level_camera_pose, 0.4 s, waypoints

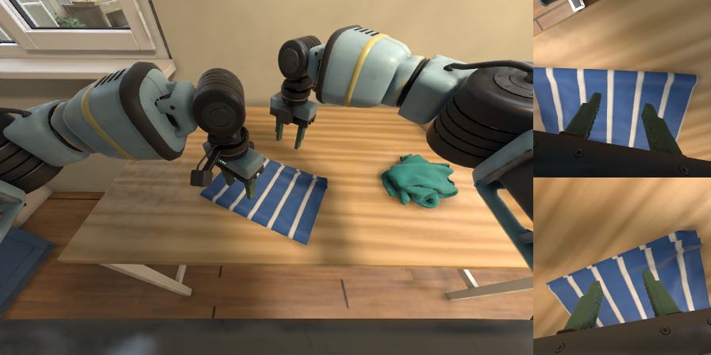R 64 331 422, -3 100 -2, 81 1 -59, 53. L -61 333 251, 2 100 4, -80 -1 60, 55. Base. Head 0 50. Camera 1247, 0 77 64, 100 0 0
R516583355497600498581501441053 L485583313502600504420499560055 B500500500 E500500

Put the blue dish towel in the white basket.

R510582356498600497589501455053 L488583309502600504411500546055 E500499
